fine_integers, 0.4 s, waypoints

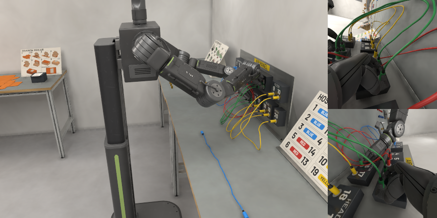R 653 44 212, 66 3 -75, 3 100 6, 2, tips 17 28 90, 16 48 93, 5 38 53, -8 36 47, -18 35 42. L 650 178 89, 60 -5 -80, 1 100 -6, 2, tips 14 -28 90, 15 -48 93, 5 -37 53, -9 -36 47, -18 -35 42. Base. Camera 32 -1291 687, 8 92 -38, 99 -10 -5
65342,4356,21217,604,24143,587,243,1661,2787,9036,1624,4806,9277,543,3773,5275,-847,3603,4671,-1821,3546,4231,65032,17767,8933,-183,24940,-824,177,1434,-2842,8983,1547,-4813,9281,536,-3745,5278,-862,-3641,4684,-1796,-3530,4197,0,0,0

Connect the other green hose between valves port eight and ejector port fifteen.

65715,4260,21123,643,24225,566,808,1667,2342,9051,1479,5269,9306,542,3792,5358,-872,3624,4737,-1812,3508,4276,65201,17753,8834,-185,25006,-792,0,1729,-4824,7761,2025,-2788,7702,534,-3747,5269,-882,-3657,4672,-1791,-3545,4247,-6,-3,-1
